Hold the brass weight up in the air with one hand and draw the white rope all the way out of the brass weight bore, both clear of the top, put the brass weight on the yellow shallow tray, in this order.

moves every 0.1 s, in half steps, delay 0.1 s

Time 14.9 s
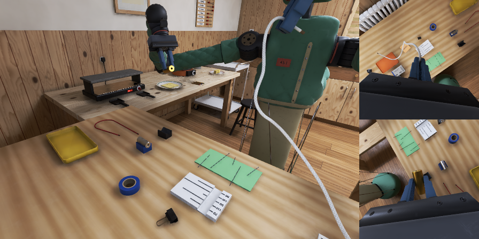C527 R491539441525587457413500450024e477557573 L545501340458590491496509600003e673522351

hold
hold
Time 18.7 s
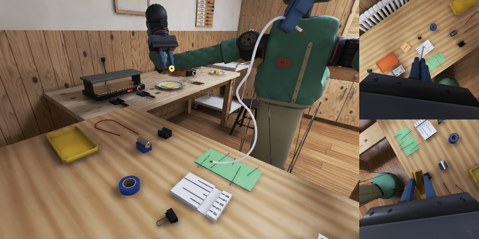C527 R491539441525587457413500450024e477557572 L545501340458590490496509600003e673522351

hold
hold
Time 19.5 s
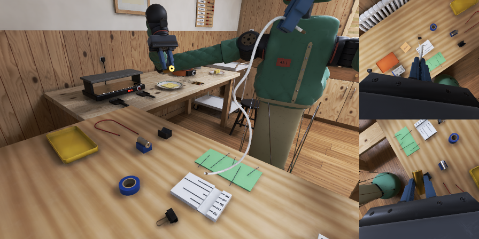C527 R491539441525587457413500450024e477557572 L545501340458590490496509600003e673522351

hold
hold
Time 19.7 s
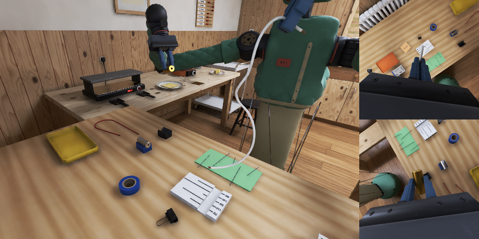C527 R491539441525587457413500450024e477557572 L545501340458590490496509600003e673522351

hold
hold
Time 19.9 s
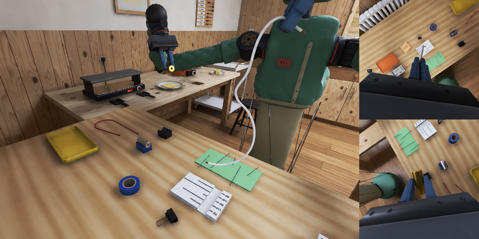C527 R491539441525587457413500450024e477557572 L545501340458590490496509600003e673522351

hold
hold
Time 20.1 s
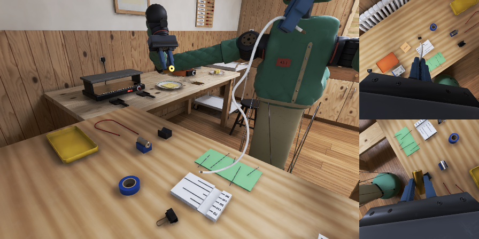C527 R491539441525587457413500450024e477557572 L545501340458590490496509600003e673522351

hold
hold
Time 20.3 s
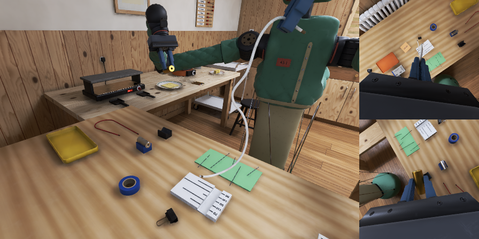C527 R491539441525587457413500450024e477557572 L545501340458590490496509600003e673522351

hold
hold
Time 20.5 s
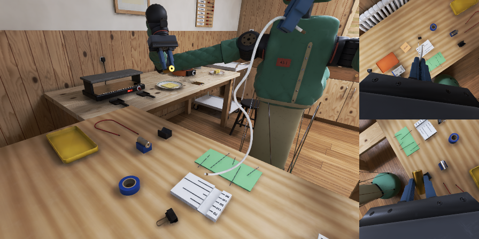C527 R491539441525587457413500450024e477557572 L545501340458590490496509600003e673522351

hold
hold
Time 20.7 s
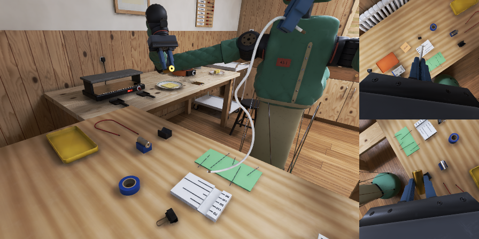C527 R491539441525587457413500450024e477557572 L545501340458590490496509600003e673522351

hold
hold
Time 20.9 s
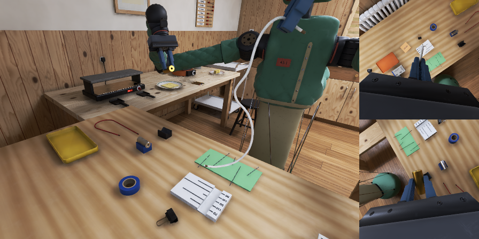C527 R491539441525587457413500450024e477557572 L545501340458590490496509600003e673522351

hold
hold
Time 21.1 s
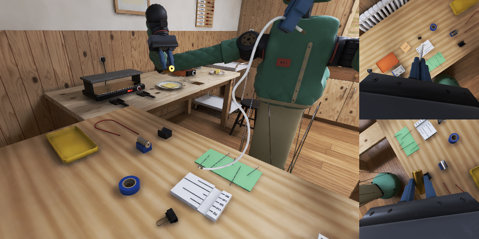C527 R491539441525587457413500450024e477557572 L545501340458590490496509600003e673522351

hold
hold
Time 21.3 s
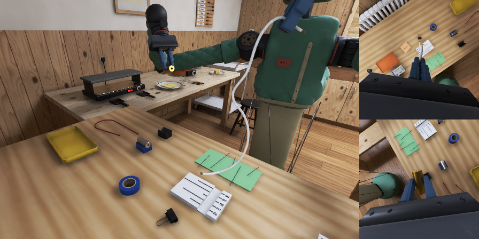C527 R491539441525587457413500450024e477557572 L545501340458590490496509600003e673522351

hold
hold
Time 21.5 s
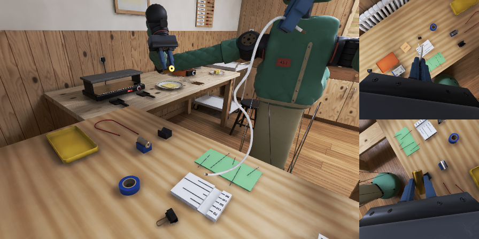C527 R491539441525587457413500450024e477557572 L545501340458590490496509600003e673522351

hold
hold
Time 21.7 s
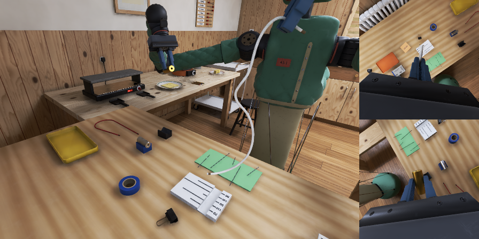C527 R491539441525587457413500450024e477557572 L545501340458590490496509600003e673522351

hold
hold
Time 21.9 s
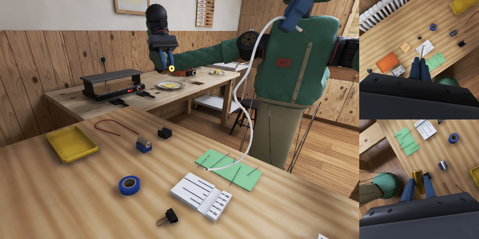C527 R491539441525587457413500450024e477557572 L545501340458590490496509600003e673522351

hold
hold
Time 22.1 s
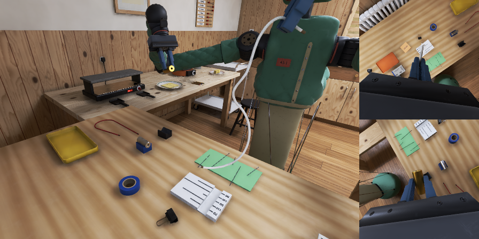C527 R491539441525587457413500450024e477557572 L545501340458590490496509600003e673522351

hold
hold
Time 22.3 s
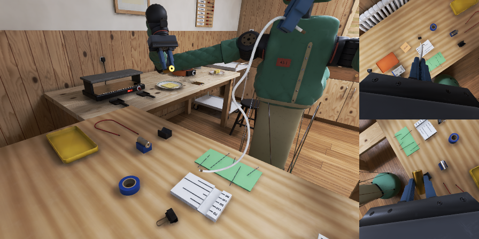C527 R491539441525587457413500450024e477557572 L545501340458590490496509600003e673522351

hold
hold
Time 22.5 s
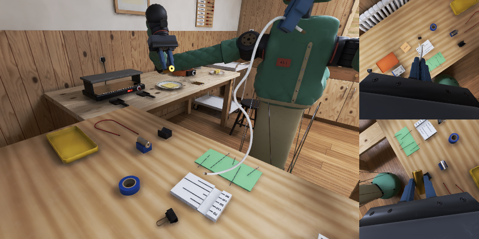C527 R491539441525587457413500450024e477557572 L545501340458590490496509600003e673522351

hold
hold
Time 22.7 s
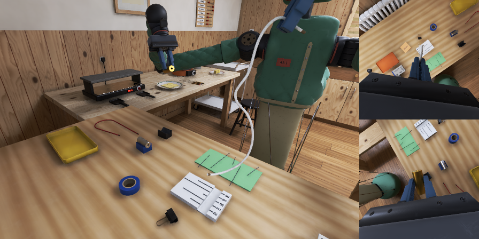C527 R491539441525587457413500450024e477557572 L545501340458590490496509600003e673522351

hold
hold
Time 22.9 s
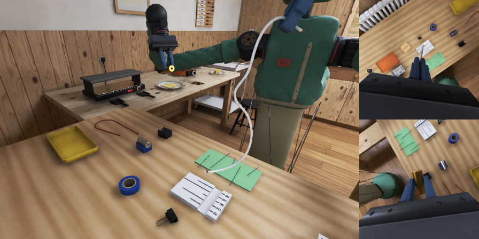C527 R491539441525587457413500450024e477557572 L545501340458590490496509600003e673522351

hold
hold
